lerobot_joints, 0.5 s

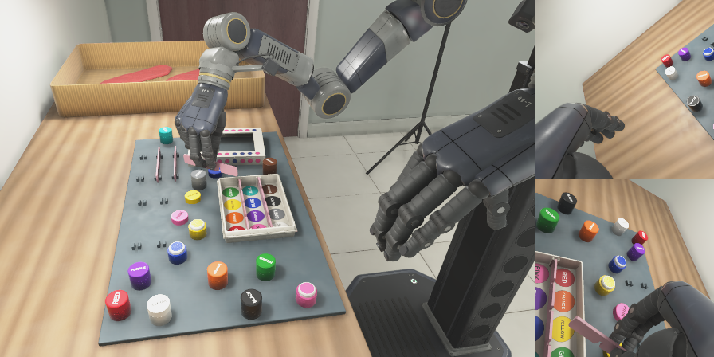R joints -1 49 -17 73 37 -89 -32, 579 -18 91, 0 0 -100, 53 85 0, 0, tips 15 41 124, 23 54 125, 6 54 125, -10 43 56, -22 41 51. L joints 90 77 -47 114 83 -99 15, 375 389 260, 0 0 -100, -100 0 0, 96, tips 15 12 123, 21 -106 124, 4 -106 125, -13 -107 122, -28 -104 102. Torso joints 521. Base. Camera 591 648 513, -15 -80 -57, -99 17 3
{"right_j1.pos": -0.7, "right_j2.pos": 49.5, "right_j3.pos": -17.3, "right_j4.pos": 72.9, "right_j5.pos": 36.9, "right_j6.pos": -89.5, "right_j7.pos": -32.3, "right_grip.pos": 0, "right_thumb_x.pos": 15.2, "right_thumb_y.pos": 40.7, "right_thumb_z.pos": 124.0, "right_index_x.pos": 23.4, "right_index_y.pos": 54.0, "right_index_z.pos": 125.3, "right_middle_x.pos": 6.3, "right_middle_y.pos": 53.8, "right_middle_z.pos": 125.1, "right_ring_x.pos": -10.1, "right_ring_y.pos": 43.3, "right_ring_z.pos": 55.5, "right_little_x.pos": -21.8, "right_little_y.pos": 41.4, "right_little_z.pos": 50.7, "left_j1.pos": 90.1, "left_j2.pos": 77.0, "left_j3.pos": -46.9, "left_j4.pos": 114.2, "left_j5.pos": 82.8, "left_j6.pos": -99.0, "left_j7.pos": 15.2, "left_grip.pos": 100, "left_thumb_x.pos": 15.1, "left_thumb_y.pos": 12.1, "left_thumb_z.pos": 123.1, "left_index_x.pos": 21.1, "left_index_y.pos": -105.7, "left_index_z.pos": 124.2, "left_middle_x.pos": 4.0, "left_middle_y.pos": -106.2, "left_middle_z.pos": 125.3, "left_ring_x.pos": -12.5, "left_ring_y.pos": -106.9, "left_ring_z.pos": 121.6, "left_little_x.pos": -28.1, "left_little_y.pos": -104.4, "left_little_z.pos": 102.2, "t1.pos": 520.6, "forward.pos": 0.0, "left.pos": 0.0, "turn_left.pos": 0.0}

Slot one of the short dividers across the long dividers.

{"right_j1.pos": -6.7, "right_j2.pos": 51.0, "right_j3.pos": -19.4, "right_j4.pos": 70.6, "right_j5.pos": 45.6, "right_j6.pos": -93.2, "right_j7.pos": -42.9, "right_grip.pos": 0, "right_thumb_x.pos": 17.1, "right_thumb_y.pos": 54.7, "right_thumb_z.pos": 118.4, "right_index_x.pos": 21.6, "right_index_y.pos": 46.9, "right_index_z.pos": 122.4, "right_middle_x.pos": 5.3, "right_middle_y.pos": 47.2, "right_middle_z.pos": 121.2, "right_ring_x.pos": -10.3, "right_ring_y.pos": 43.6, "right_ring_z.pos": 55.2, "right_little_x.pos": -21.3, "right_little_y.pos": 41.4, "right_little_z.pos": 50.7, "left_j1.pos": 90.1, "left_j2.pos": 77.0, "left_j3.pos": -46.9, "left_j4.pos": 114.2, "left_j5.pos": 82.8, "left_j6.pos": -99.0, "left_j7.pos": 15.2, "left_grip.pos": 100, "left_thumb_x.pos": 15.1, "left_thumb_y.pos": 12.1, "left_thumb_z.pos": 123.1, "left_index_x.pos": 21.1, "left_index_y.pos": -105.7, "left_index_z.pos": 124.2, "left_middle_x.pos": 4.0, "left_middle_y.pos": -106.2, "left_middle_z.pos": 125.3, "left_ring_x.pos": -12.5, "left_ring_y.pos": -106.9, "left_ring_z.pos": 121.6, "left_little_x.pos": -28.1, "left_little_y.pos": -104.4, "left_little_z.pos": 102.2, "t1.pos": 520.6, "forward.pos": -0.2, "left.pos": -0.1, "turn_left.pos": 0.0}
